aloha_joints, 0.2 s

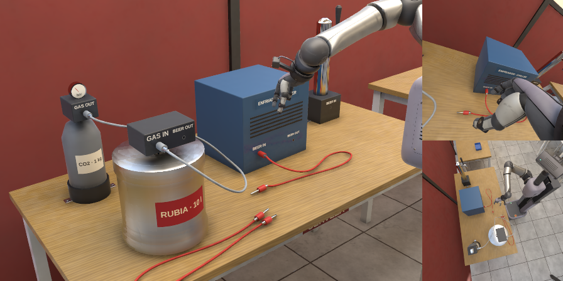R joints 125 19 67 109 80 73 -47, 490 61 293, 13 33 -94, 83 -56 -8, 39, tips 13 4 105, 13 74 106, 5 37 62, -9 34 55. Torso joints 762. Base. Camera -375 964 749, 72 -56 -41, -62 -78 -4
[2.175, 0.328, 1.178, 1.904, 1.397, 1.275, -0.825, 0.49, 0.013, 0.004, 0.105, 0.013, 0.074, 0.106, 0.005, 0.037, 0.062, -0.009, 0.034, 0.055, 0.762, 0.000, 0.000, 0.000]

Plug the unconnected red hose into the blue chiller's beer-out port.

[2.109, 0.285, 1.112, 2.008, 1.256, 1.189, -0.813, 0.49, 0.013, 0.004, 0.105, 0.013, 0.074, 0.106, 0.005, 0.037, 0.062, -0.009, 0.033, 0.055, 0.762, 0.000, 0.000, 0.000]
